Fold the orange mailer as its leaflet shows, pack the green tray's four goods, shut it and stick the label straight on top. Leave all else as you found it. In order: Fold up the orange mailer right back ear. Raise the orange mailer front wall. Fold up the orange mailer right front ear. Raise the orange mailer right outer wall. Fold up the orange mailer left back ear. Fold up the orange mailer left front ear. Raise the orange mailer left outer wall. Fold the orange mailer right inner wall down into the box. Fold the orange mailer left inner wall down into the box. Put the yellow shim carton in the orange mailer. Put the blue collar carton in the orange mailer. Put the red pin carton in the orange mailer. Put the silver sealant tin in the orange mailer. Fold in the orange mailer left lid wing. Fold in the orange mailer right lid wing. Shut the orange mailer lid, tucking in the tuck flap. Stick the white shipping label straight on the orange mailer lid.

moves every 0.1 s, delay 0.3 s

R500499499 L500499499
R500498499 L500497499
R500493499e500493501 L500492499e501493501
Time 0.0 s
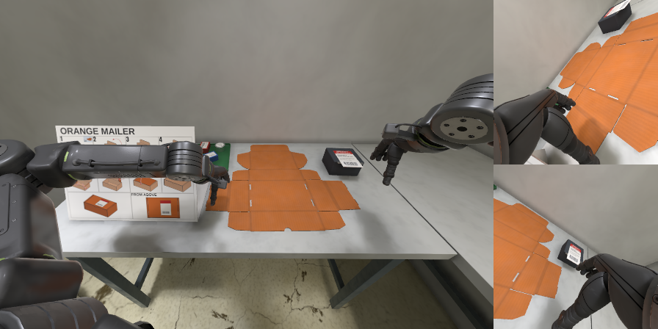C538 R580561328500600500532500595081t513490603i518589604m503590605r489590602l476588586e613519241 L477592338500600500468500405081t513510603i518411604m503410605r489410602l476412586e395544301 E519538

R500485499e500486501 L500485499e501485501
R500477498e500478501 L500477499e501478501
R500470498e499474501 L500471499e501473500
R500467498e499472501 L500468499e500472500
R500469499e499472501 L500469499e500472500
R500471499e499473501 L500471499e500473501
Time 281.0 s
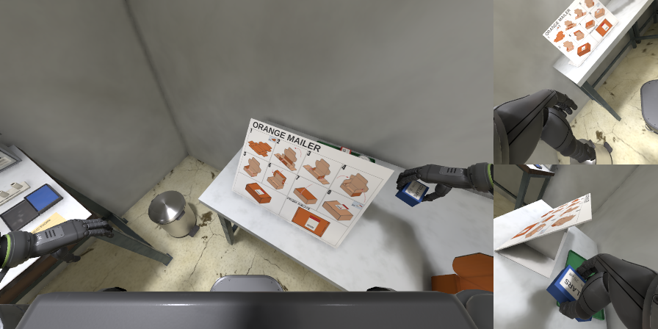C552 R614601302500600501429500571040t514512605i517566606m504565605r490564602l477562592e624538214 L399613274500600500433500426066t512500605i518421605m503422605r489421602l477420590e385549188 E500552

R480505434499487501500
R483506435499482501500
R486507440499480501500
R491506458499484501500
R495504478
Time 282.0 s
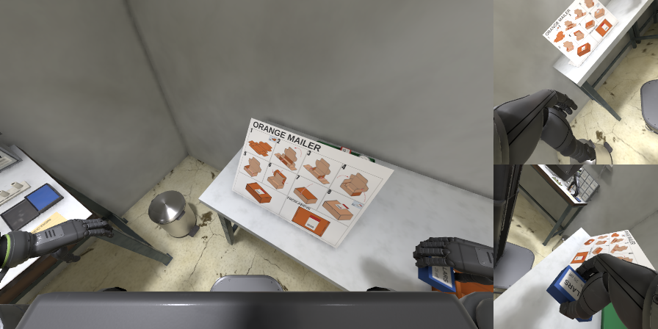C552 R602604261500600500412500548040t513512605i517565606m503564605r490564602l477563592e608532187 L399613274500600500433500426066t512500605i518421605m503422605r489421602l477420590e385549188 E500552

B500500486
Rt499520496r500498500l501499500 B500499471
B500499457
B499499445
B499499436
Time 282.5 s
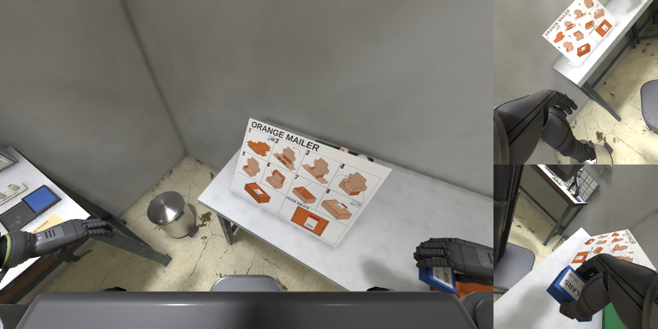C552 R602604261500600500412500548040t513512605i517565606m503564605r490564602l477563592e607532185 L399613274500600500433500426066t512500605i518421605m503422605r489421602l477420590e385549190 E500552

B500499431
B500499429
B499498430
B499498435
B500499444
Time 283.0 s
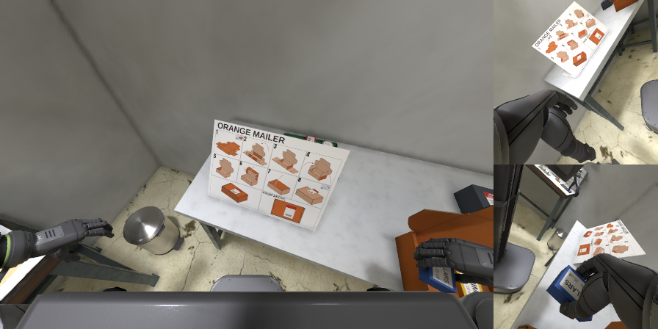C552 R602604261500600500412500548040t513512605i517565606m503565605r490564602l478563592e607532187 L399613274500600500433500426066t512500605i518421605m503422605r489421602l477420590e385549188 E500552

B500499456
B500499469
B500500484
hold
Rl499499500
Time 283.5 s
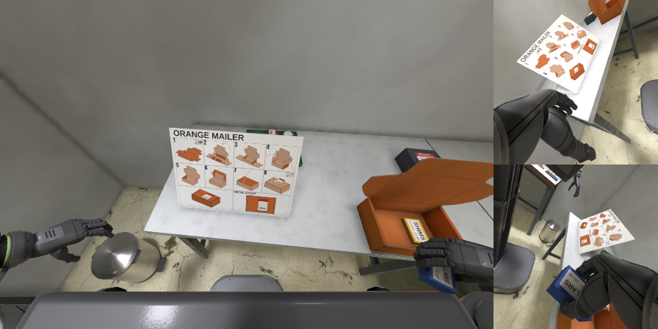C552 R602604261500600500412500548040t513512605i517565606m503565605r490564602l478563592e607532187 L399613274500600500433500426066t512500605i518421605m503422605r489421602l477420590e385549188 E500552

hold
hold
R507506521500494500500
R514512541500488500500
R520517557500483500500
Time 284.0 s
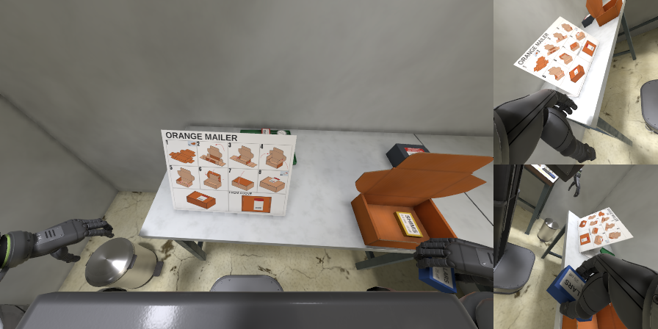C552 R602604261500600500412500548040t513512605i517565606m503565605r490564602l477563592e608532187 L399613274500600500433500426066t512500605i518421605m503422605r489421602l477420590e385549188 E500552

R522519563500481500500
R522519564500481500500
R521519562501481499500
R518523557501483499500
R516530550501485499500
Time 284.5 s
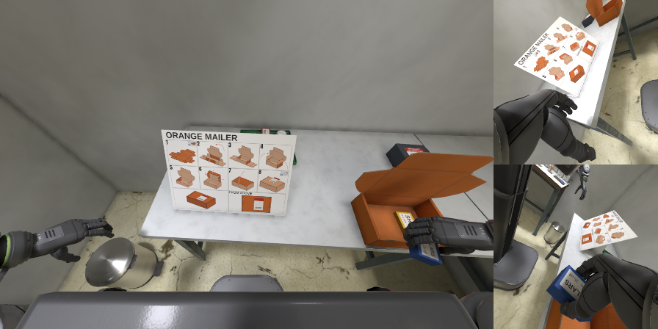C552 R608610278499600499405499530040t513512605i517565606m503565606r490564602l477563592e623540210 L399613274500600500433500426066t512500605i518421605m503422605r489421602l477420590e385549188 E500552

R511540534501490499500t500519496l501498500
R506549518501494499500
R502554506
R500554500
R500544499
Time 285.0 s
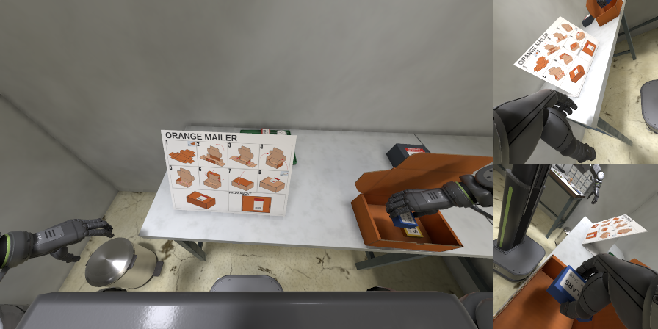C552 R615622299499600500400499509040t513512605i517565606m503565606r490564602l477563592e628549236 L399613274500600500433500426066t512500605i518421605m503422605r489421602l477420590e385549187 E500552

R500532499
R500517499
R500507499
hold
hold
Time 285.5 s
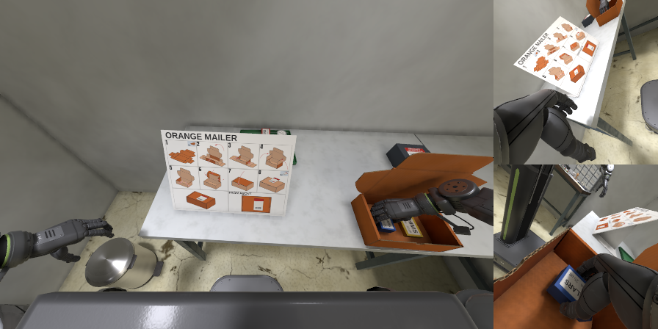C552 R616642300500600500400500508040t513512605i517565606m503565606r490564602l477563592e627554244 L399613274500600500433500426066t512500605i518421605m503422605r489421602l477420590e385549188 E500552

hold
Rt500510499i500496499m500497499r500499500l500499500
Rt500499500i500499500m500499500r500499500l500500501
Ri500501500m500501500r500501500l500501500
Rt500499500i500502500m500502500r500502500l500502500
Rt500499500i500503500m500503500r500503500l500503499
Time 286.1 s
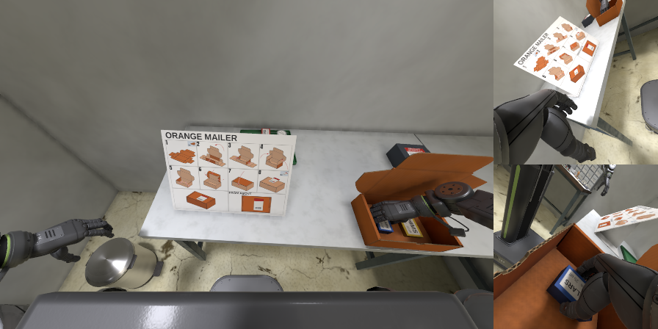C552 R616643300500600500400500508041t513512605i517565605m503565605r490564602l477563592e627554244 L399613274500600500433500426066t512500605i518421605m503422605r489421602l477420590e385549188 E500552

Rt500498500i500503500m500503500r500504500l500503500
Rt500493500i500507500m500508500r500509500l500512499
Rt500492500i500509500m500510500r500511500l500513499
hold
hold
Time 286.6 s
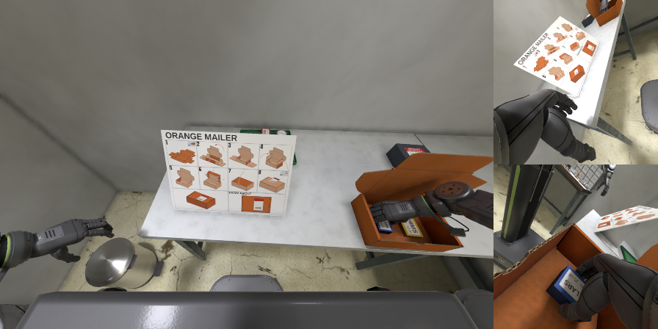C552 R616643300500600500400500508048t513508605i517569606m503568606r490568602l477567592e627554244 L399613274500600500433500426066t512500605i518421605m503422605r489421602l477420590e385549188 E500552

Rt499499500l500501500
hold
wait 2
R499490499
R499472500
R500455499
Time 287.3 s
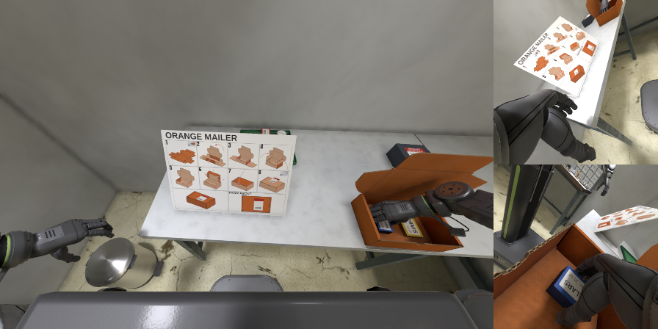C552 R616643300500600500400500508064t512501605i518577606m503578606r490578602l477578591e627554244 L399613274500600500433500426066t512500605i518421605m503422605r489421602l477420590e385549188 E500552

R500446497
R496445490500503500500
R491449478499507500500
R486457464499511500500e494480443
R481465451500515501500e488480434
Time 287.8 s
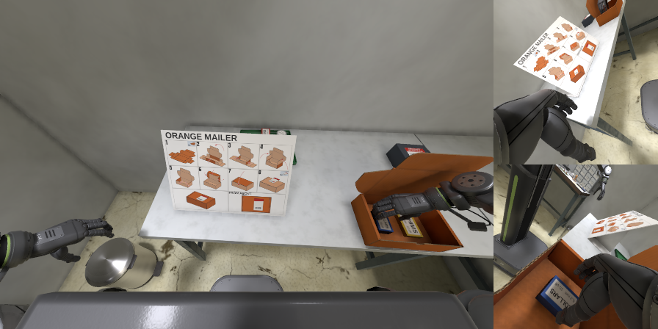C552 R615628300500600500400500508064t512501605i517577606m503578606r490578602l477578591e627551238 L399613274500600500433500426066t512500605i518421605m503422605r489421602l477420590e385549188 E500552

R478472444500518501500
R476476440500519501500
R475477439499519501500
R475477439499519501500
R479482450499516501500
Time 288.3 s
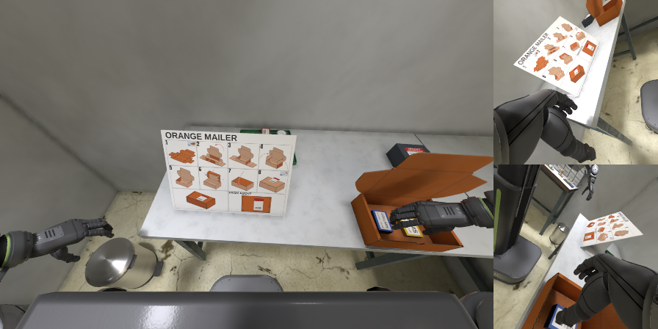C552 R608611280501600501404501529064t512501605i517577606m503578606r490578602l477578591e622540209 L399613274500600500433500426066t512500605i518421605m503422605r489421602l477420590e385549188 E500552

R486489469500510501500
hold
hold
hold
hold
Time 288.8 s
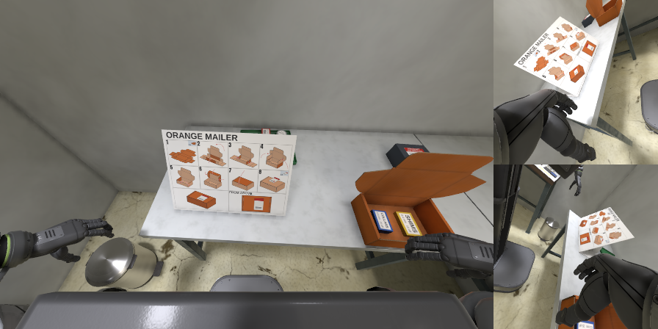C552 R601604263501600501412501547064t512501605i517577606m503578606r490578602l477578591e610532189 L399613274500600500433500426066t512500605i518421605m503422605r489421602l477420590e385549188 E500552

hold
hold
B500500503
B500499513
B499499528
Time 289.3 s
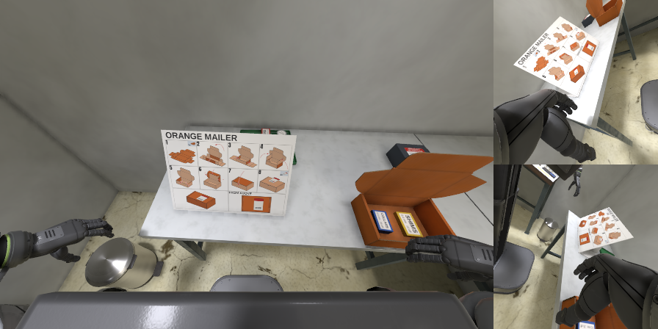C552 R601604262500600500412500548064t512501605i517577606m503578606r490578602l477578591e608532188 L399613274500600500433500426066t512500605i518421605m503422605r489421602l477420590e385549188 E500552

B499498543
B499498555
B499498563
B499497569
B499497572
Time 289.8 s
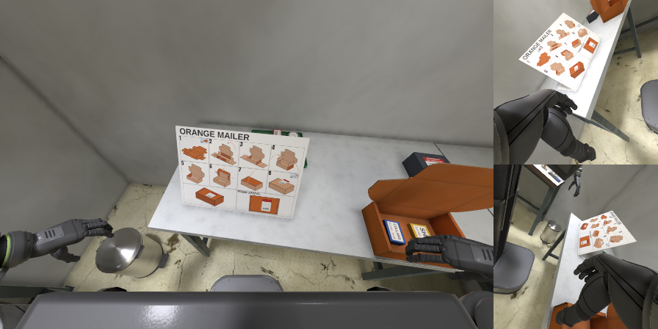C552 R601604262500600500412500547064t512501605i517577606m503578606r490578602l477578591e609532188 L399613274500600500433500426066t512500605i518421605m503422605r489421602l477420590e385549188 E500552

B499497571
B499497567
B499498560
B499498550
B499499537
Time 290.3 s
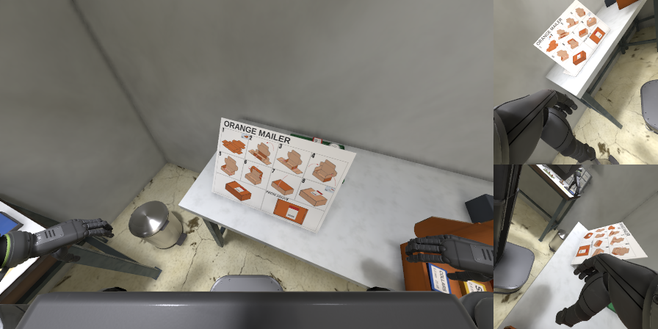C552 R601604262500600500412500547064t512501605i517577606m503578606r490578602l477578591e609532188 L399613274500600500433500426066t512500605i518421605m503422605r489421602l477420590e385549188 E500552

B499499523
hold
hold
hold
hold
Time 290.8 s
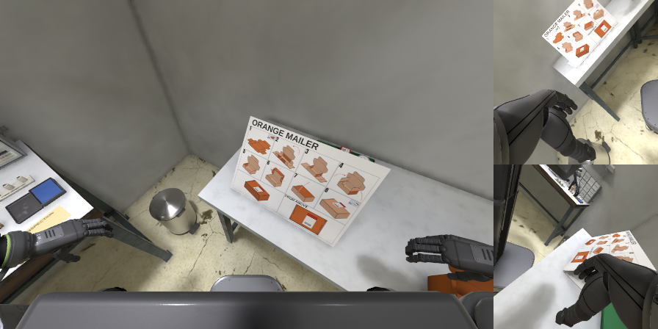C552 R601604262500600500412500547064t512501605i517577606m503578606r490578602l477578591e609532188 L399613274500600500433500426066t512500605i518421605m503422605r489421602l477420590e385549188 E500552

hold
R502497517500508500500t500499500i500501500m500501500r500501500l499502499
R505495534500515500500
R508494551502518499500
R511495560504516498500
R515497564508508495500
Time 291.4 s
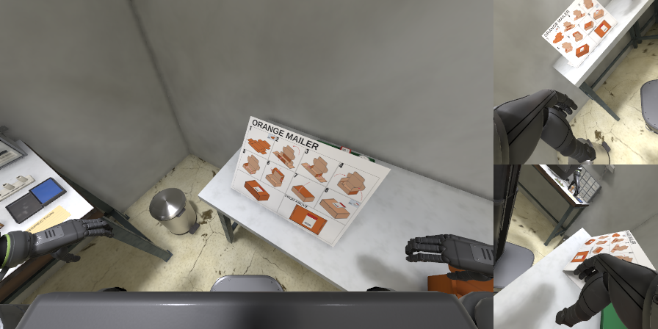C552 R601604263500600500413500549065t512500605i518578606m503578606r490578602l477578591e609532189 L399613274500600500433500426066t512500605i518421605m503422605r489421602l477420590e385549188 E500552

R518499564512500493500
R521501564515493491500
R522502564516489490500
R522503564516487489500
R522503564516487489500
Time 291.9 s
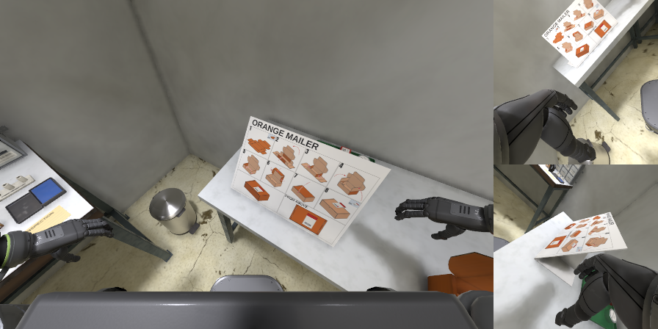C552 R607603289506599509422499562066t512500605i518578606m503578606r490579602l477577591e620536206 L399613274500600500433500426066t512500605i518421605m503422605r489421602l477420590e385549188 E500552

R518504565514489489500
R513505566512492491500
R505506568509496493500
R499507568507499495500
R494507569505502497500
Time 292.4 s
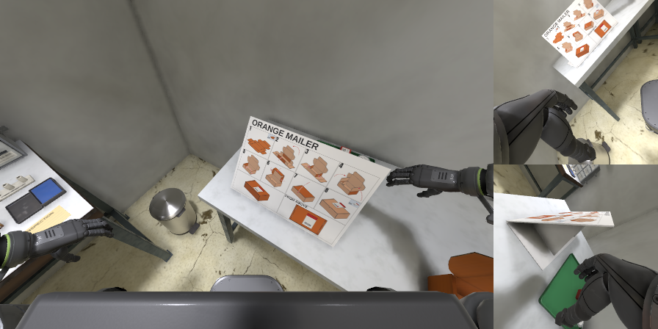C552 R615604314515594529413499549066t512500605i518578606m503578606r490579602l477577591e626543221 L399613274500600500433500426066t512500605i518421605m503422605r489421602l477420590e385549188 E500552

R493507568505503497500
R492507568504504498500
R492508568504504498500
R492507568504504498500
R492509567504503497500e475513562
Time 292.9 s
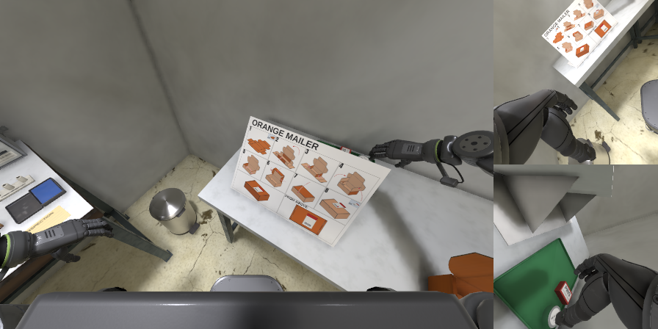C552 R616607345521590538412500547066t512500605i518578606m503578606r490579602l477577591e626553250 L399613274500600500433500426066t512500605i518421605m503422605r489421602l477420590e385549188 E500552

R492518562504503497500e470515559
R493529554503503497500
R495545536
R498554518502502499500
R500543505
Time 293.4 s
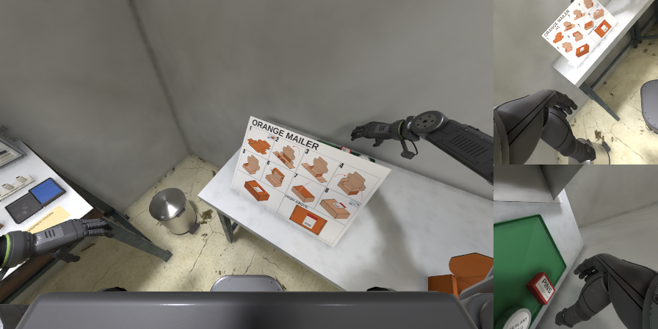C552 R613611371524588541414500551066t512500605i518578606m503578606r490579602l477577591e618558271 L399613274500600500433500426066t512500605i518421605m503422605r489421602l477420590e385549187 E500552

R501524500
hold
R500502499
hold
hold
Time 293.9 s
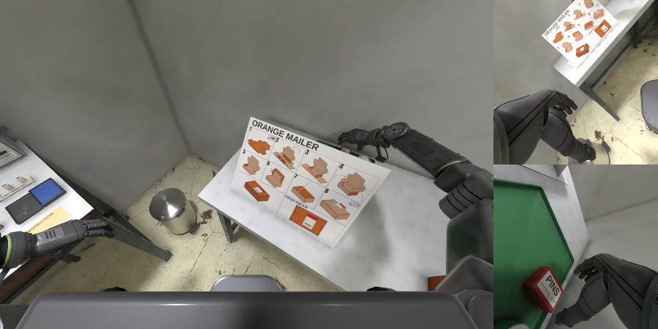C552 R612629380526587542415500553066t512500605i518578606m503578606r490579602l477577591e608569282 L399614274500600500433500426066t512500605i518421605m503422605r489421602l477420590e385549187 E500552

R500508499
R500517498
R500524498
R501526497
R500526497
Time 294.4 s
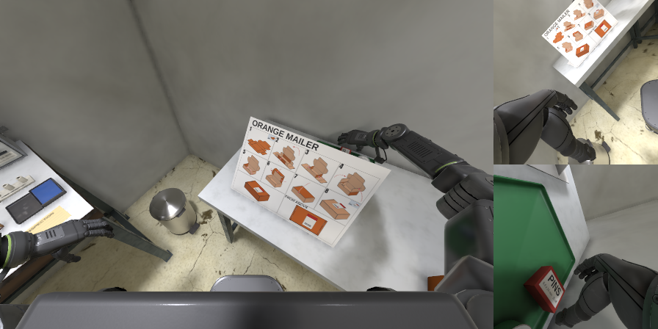C552 R612631380527587542415500553066t512500605i518578606m503578606r490579602l477577591e608570282 L399614274500600500433500426066t512500605i518421605m503422605r489421602l477420590e385549187 E500552

R500525497
R500517498
hold
hold
R500500499
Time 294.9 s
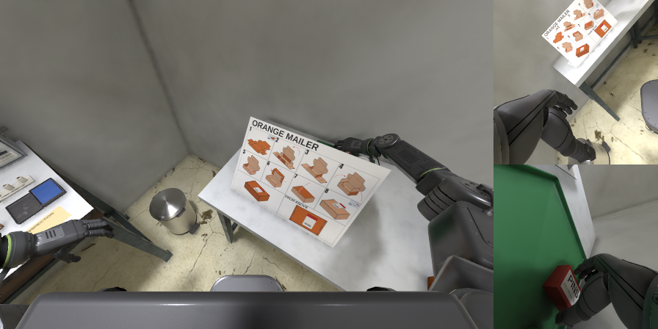C552 R612642380526587542415500553066t512500605i518578606m503578606r490579602l477577591e603577284 L399614274500600500433500426066t512500605i518421605m503422605r489421602l477420590e385549187 E500552

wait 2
Rt500505500i500495500m500495500r500495500l500494501
Rt500510500i500490500m500489500r500489500l500489501
Rt500511500i500489500m500488500r500488500l500488500
Rt500510500i500489500m500488500r500488500
Rt500509500i500496500m500494500r500495500l499500499
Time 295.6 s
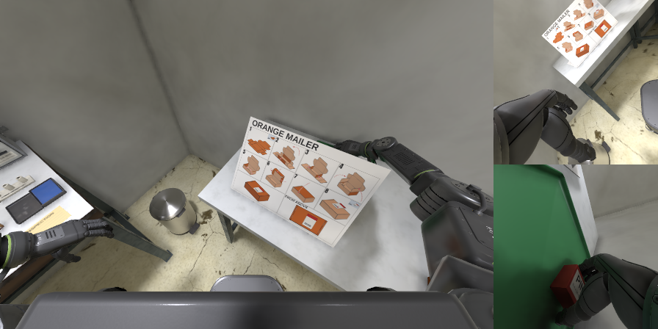C552 R612643380527587542415500553064t512500605i518577606m503578606r490578602l477576591e602577285 L399614274500600500433500426066t512500605i518421605m503422605r489421602l477420590e385549187 E500552

Rt500498500i500498500m500499500r500499500l499500500
Rt500506499i500498499m500499499r500499500l500498500
Rt501513498i500494499m500497499
Rt501519497i500492499m500495499r500497499
Ri500491499
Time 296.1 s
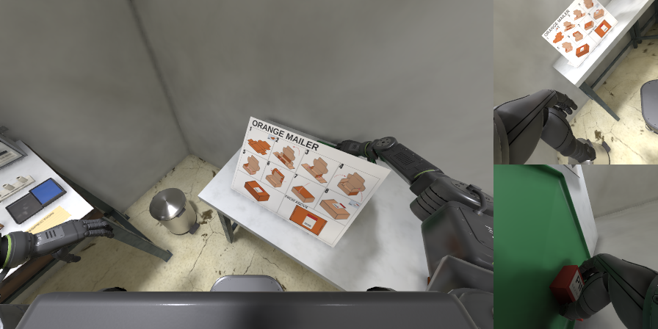C552 R612643380527587542415500553044t513509605i517566606m503566606r490565602l477565592e602577285 L399614274500600500433500426066t512500605i518421605m503422605r489421602l477420590e385549187 E500552

Rt500519497i500489498m500492498l500497500
hold
R500489499
R500471499e517480493
R500454499
R500445498
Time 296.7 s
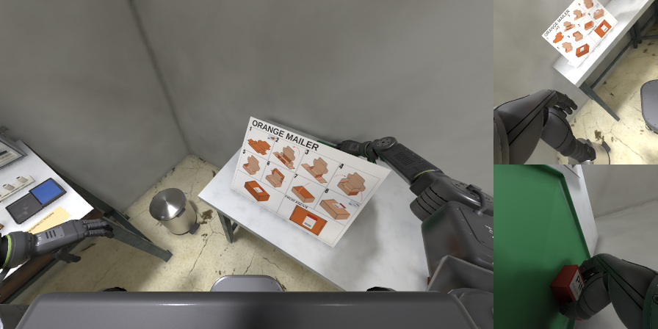C552 R612643380527587542415500553040t513512604i518565605m503565605r490565602l477560592e602577285 L399614274500600500433500426066t512500605i518421605m503422605r489421602l477420590e385549187 E500552

R500442497
R500441497
R501444489499499500500
R502450475499498501500
R504461458498497501500
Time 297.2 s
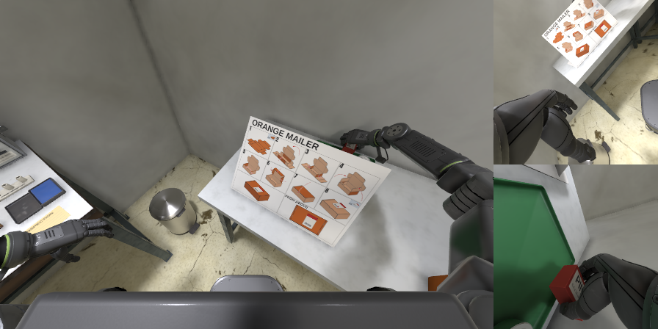C552 R612626380527587542415500553040t513511605i518564605m503564605r490565602l477560592e610566281 L399613274500600500433500426066t512500605i518421605m503422605r489421602l477420590e385549187 E500552

R506474444498497502500
R507485436497497502500
R507490432497497502500
R506493431496496502500
R506493431496496502500
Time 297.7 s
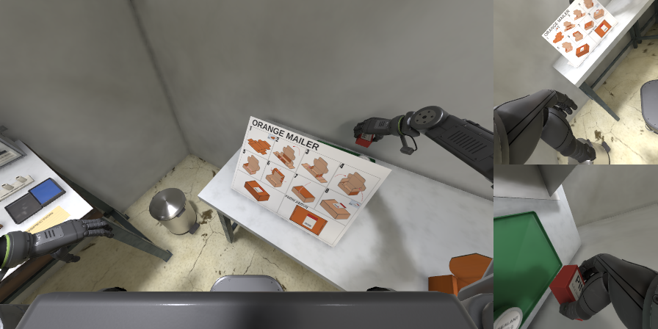C552 R614606366525588541414500551040t513511605i518564605m503564605r490565602l477560592e622555262 L399613274500600500433500426066t512500605i518421605m503422605r489421602l477420590e385549187 E500552

R506493431496496502500
R506492430496497503500e504482441
R503493431495498504500e499483440
R498494431493501505500e495485442
R491496433491505507500e492487447
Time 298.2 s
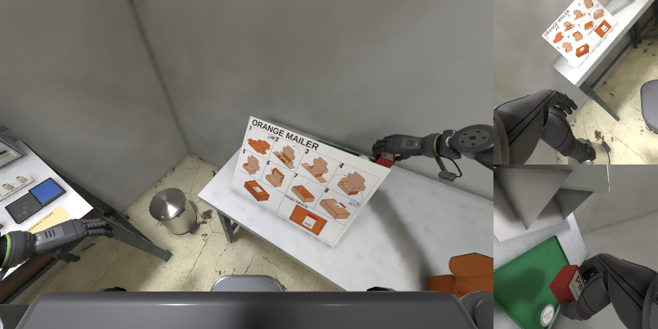C552 R616603337521590538412501547040t513511605i518564605m503564605r490565602l477560592e627548237 L399613274500600500433500426066t512500605i518421605m503422605r489421602l477420590e385549188 E500552

R485498434488508509500e489486450
R480499436486511510500e486483453
R478500437484513511500t499519497m501493499r500498500
R477500437484513511500
R477500437484512511500
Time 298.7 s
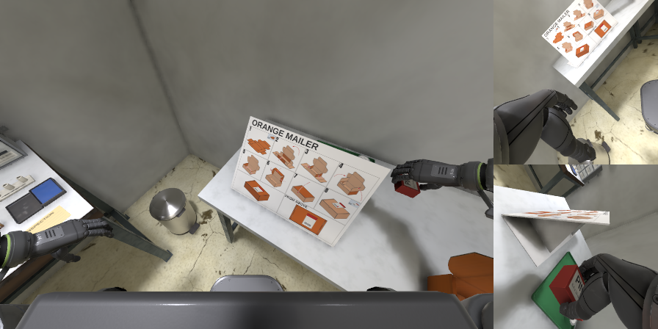C552 R615602312516594529414499550040t513511605i518564605m503564605r490565602l477560592e625543218 L399613274500600500433500426066t512500605i518421605m503422605r489421602l477420590e385549188 E500552

R480502436486506510500
R483503435489498507500
R488505436492490505500
R491506438495483502500
R494506451498483502500
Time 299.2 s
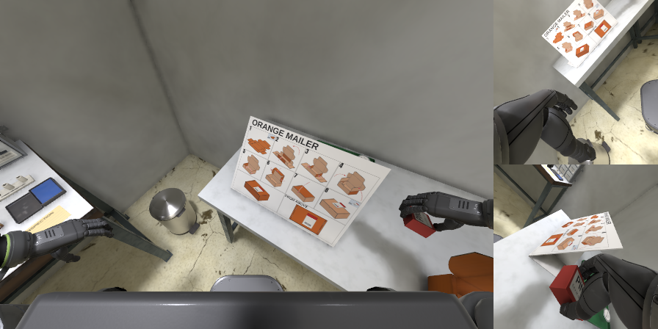C552 R605602282503600505423499564041t512511605i518564605m503565606r490565602l477560592e615534196 L399613274500600500433500426066t512500605i518421605m503422605r489421602l477420590e385549188 E500552

R497503470499488501500
hold
hold
hold
hold
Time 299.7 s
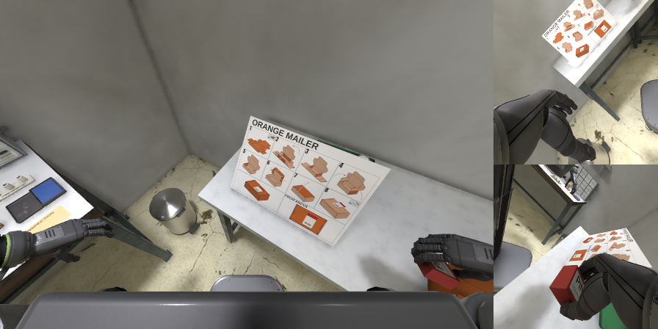C552 R601604262500600501413500550040t512511605i518564605m504565606r490565602l477560592e607534186 L399613274500600500433500426066t512500605i518421605m503422605r489421602l477420590e385549188 E500552

R500500500
hold
B500500497
Rt501519497i499490499 B500500490
B500500479
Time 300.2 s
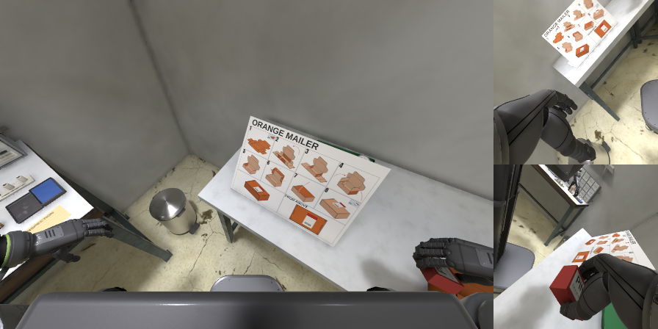C552 R601604261500600500412500548040t512511605i518564605m504565606r490565602l477560592e607533186 L399613274500600500433500426066t512500605i518421605m503422605r489421602l477420590e385549188 E500552

B500499467
B500499456
B500499447
B500500439
B501500432
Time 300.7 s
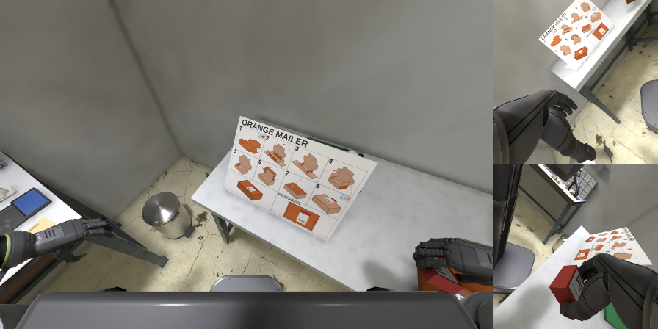C552 R602604261500600500412500548040t512511605i517564605m503564606r490565602l477560592e608533188 L399613274500600500433500426066t512500605i518421605m503422605r489421602l477420590e385549186 E500552

B501499427
B500499424
B500499423
B500499423
B501499424
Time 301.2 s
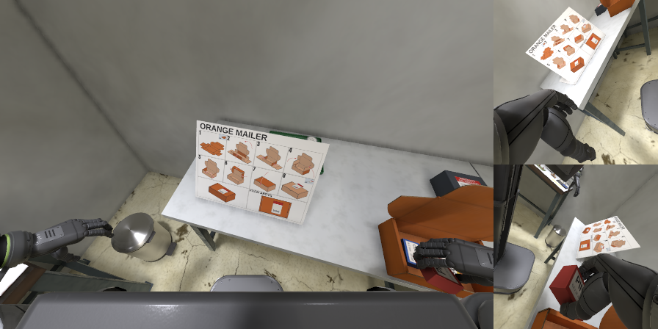C552 R602604261500600500412500548040t512511605i517564605m503564606r490565602l477560592e608533189 L399613274500600500433500426066t512500605i518421605m503422605r489421602l477420590e386549185 E500552

B500499428
B500499434
B500499441
B501500449
B500500458
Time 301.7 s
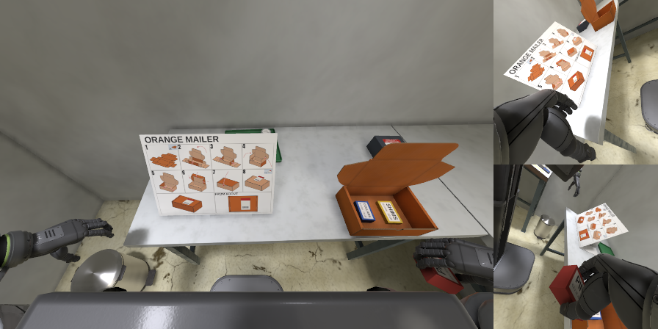C552 R602604261500600500412500548040t512511605i517564605m503564606r490565602l477560592e607533186 L399613274500600500433500426066t512500605i518421605m503422605r489421602l477420590e385549188 E500552

B500500469
B500500480
B500500491
hold
hold
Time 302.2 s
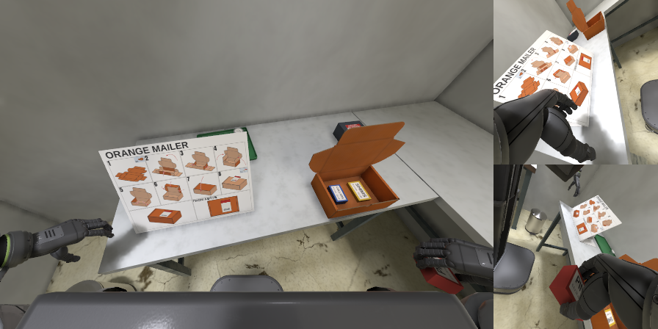C552 R602604261500600500412500548040t512511605i517564605m503564606r490565602l477560592e607533187 L399613274500600500433500426066t512500605i518421605m503422605r489421602l477420590e385549187 E500552

R502503522505494499500
R505507544509488498500
R507510561513483498500
R508511567514482498500t502519496m500493498
R507511568515481498500
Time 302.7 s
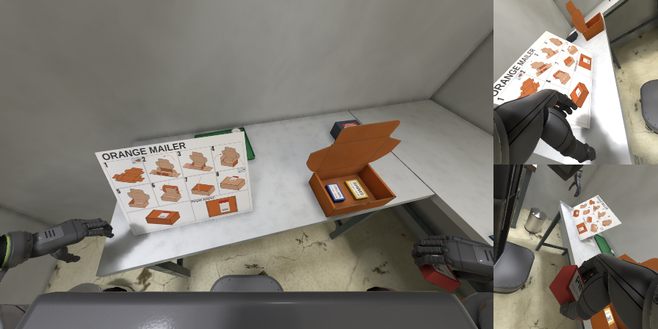C552 R602605264500600503411499545040t512511605i517564605m503564606r490565602l477560592e608534187 L399613274500600500433500426066t512500605i518421605m503422605r489421602l477420590e385549188 E500552

R507511568515481497500
R506511567515481497500
R507511567515482497500
R507511567515482497500
R508511568516482497500t499519497i500490498r500498500
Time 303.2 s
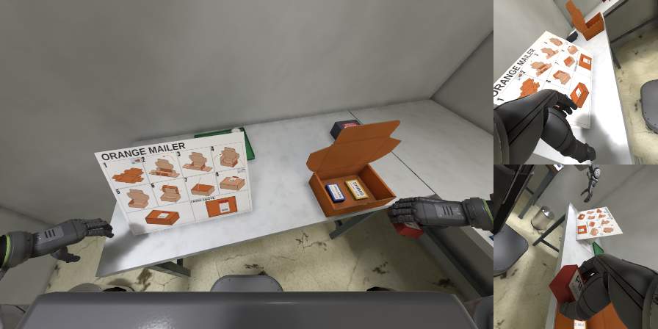C552 R605610292499597522402495519040t514511604i517564606m503564605r490564602l477560592e622544208 L399613274500600500433500426066t512500605i518421605m503422605r489421602l477420590e385549188 E500552

R508512567516481497500
R507515564515482497500
R505526550512486498500
R503539534508491498500
R502550517
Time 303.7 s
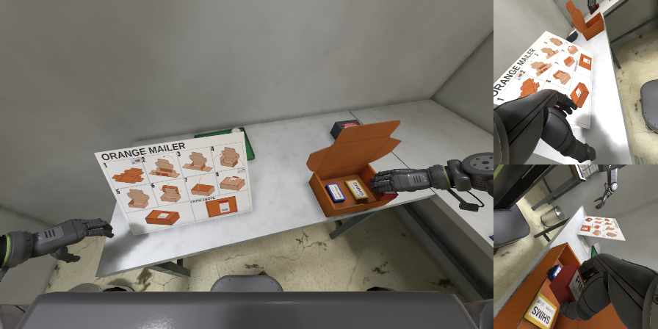C552 R608615323493590543401497488040t513511604i517564605m503564605r490564602l477560592e627551241 L399613274500600500433500426066t512500605i518421605m503422605r489421602l477420590e385549188 E500552

R502553506
R501545500
R501532498
R500518498
hold
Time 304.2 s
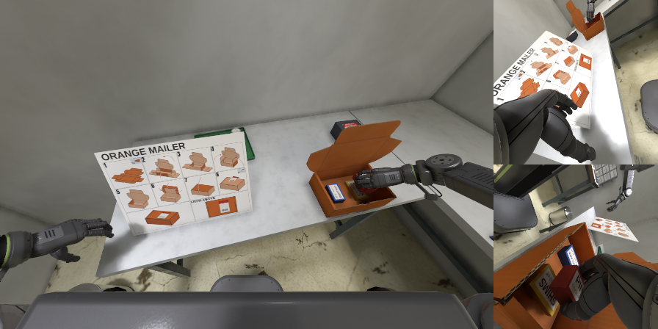C552 R609632332490587548402499480040t513511604i517564605m503564605r490564602l477560592e625556255 L399613274500600500433500426066t512500605i518421605m503422605r489421602l477420590e385549187 E500552

hold
hold
R500499499
hold
hold
hold
